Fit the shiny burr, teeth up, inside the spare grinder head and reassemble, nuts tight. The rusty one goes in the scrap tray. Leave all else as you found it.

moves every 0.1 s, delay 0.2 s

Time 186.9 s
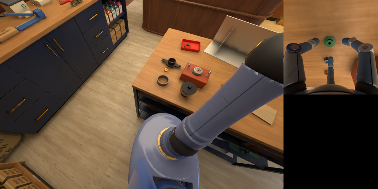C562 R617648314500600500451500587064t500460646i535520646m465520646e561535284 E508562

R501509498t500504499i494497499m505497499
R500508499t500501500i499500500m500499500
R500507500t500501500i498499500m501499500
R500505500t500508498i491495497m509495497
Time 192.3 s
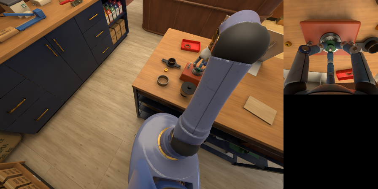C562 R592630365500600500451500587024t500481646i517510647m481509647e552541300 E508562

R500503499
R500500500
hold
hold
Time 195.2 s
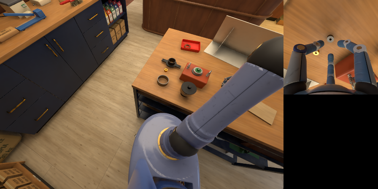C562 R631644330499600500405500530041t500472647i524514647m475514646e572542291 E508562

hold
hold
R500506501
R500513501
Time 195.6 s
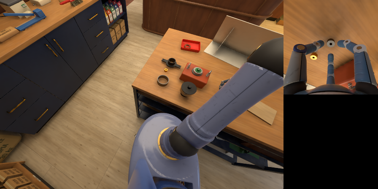C562 R631647330500600500404500528041t500472647i524514647m475514646e572543292 E508562

R499515500
R499512500
R500507499
hold
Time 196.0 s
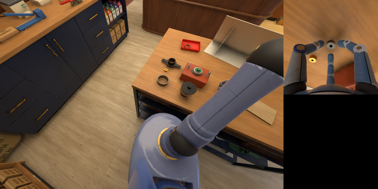C562 R631651330500600500404500528041t500472647i524514647m475514646e574544293 E508562

R500500500
hold
hold
hold
hold
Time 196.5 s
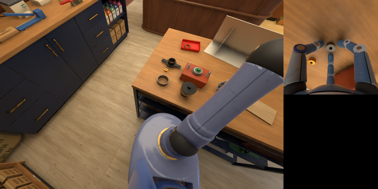C562 R631653330500600500404500528041t500472647i524514647m475514646e574545294 E508562

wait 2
Rt500505500i495497500m504498500
Rt500511500i491494500m509495500
Rt500511500i490494500m510495500
Rt500502499i497498499m502499499
Rt500505497i493496496m506496497
Rt500508496i489493494m509494495
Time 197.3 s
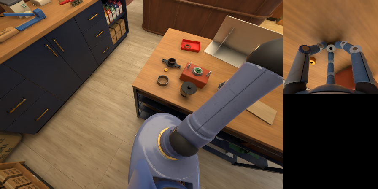C562 R631653330500600500404500528023t500481647i517510647m483510646e574545294 E508562

R499500500i490494495
Rm509495496
R500500500
hold
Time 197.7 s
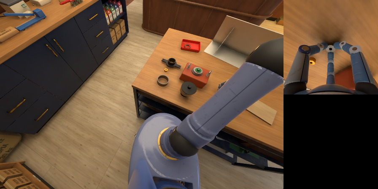C562 R631653330500600500404500528020t500482646i515509645m484509645e574545294 E508562

hold
R500490500500499500500
R499479500500498500500e491494496
R496465503500494500500
R492455508500489500500
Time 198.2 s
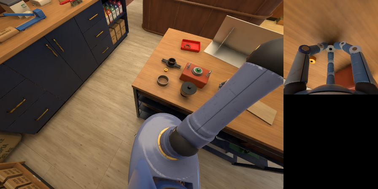C562 R631651330500600500404500527020t500482646i515509645m484509645e574544293 E508562

R485449514500483500500t500508496i490494495m510495495
R476450522500477501500t500509496i488493494m512494494
R468455530499474501500t500511495i487492493m513493493
R463463535499474500500t500510495
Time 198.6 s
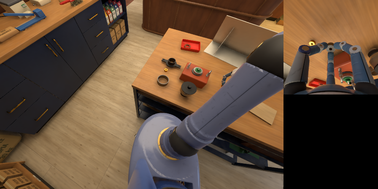C562 R624629336501600501400500503019t500483645i515509645m484509645e565538287 E508562

R459472539500474500500
R456480540500474501500
R457489540500476501500
R460496538500478501500
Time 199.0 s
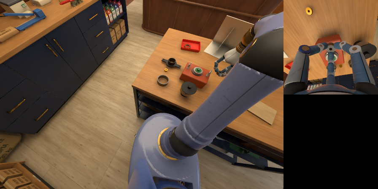C562 R610616349501600500405501469019t500483645i515509645m485509645e560536287 E508562

R469503529500483500500t500509496i488493494m511493494
R480508518501489500500t500507497i490494495m509494496
R490507509501495501500t500506498i491495496m508495497
R497503503
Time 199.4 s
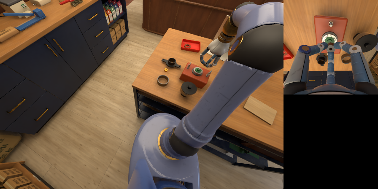C562 R594616364501600500418501442019t500483645i515509645m485509645e557538293 E508562

Rm508495496
Rt500507497
hold
R500502500
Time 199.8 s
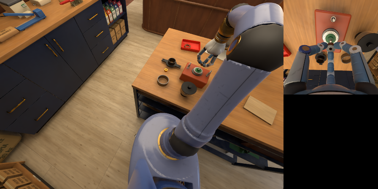C562 R593617365500600500419500441020t500482646i515509646m484509645e558539294 E508562

R500504500
R500506500
R500506500
R500505500
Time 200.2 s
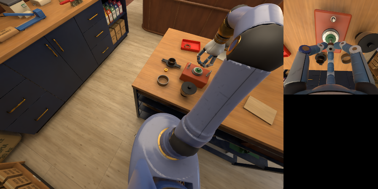C562 R593618365500600500419500441020t500482646i515509646m484509645e558539294 E508562

R500505500
R500505500
R500505500
R500505500
